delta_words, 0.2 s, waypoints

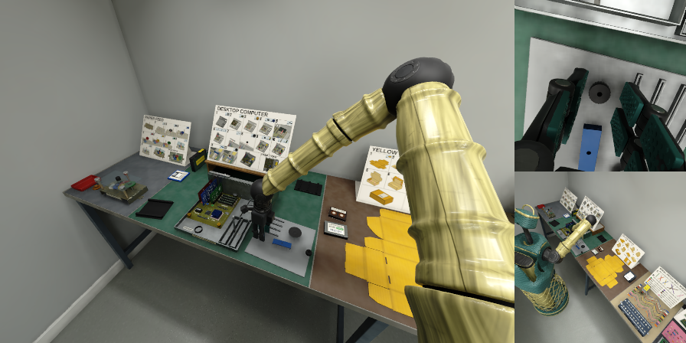R 18 675 514, 0 100 1, 46 -1 89, 37. Base. Head -10 35. Camera 726, 0 57 82, 100 0 0

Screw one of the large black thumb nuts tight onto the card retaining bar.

R down 13 tipaway 0 B500500500 E501500
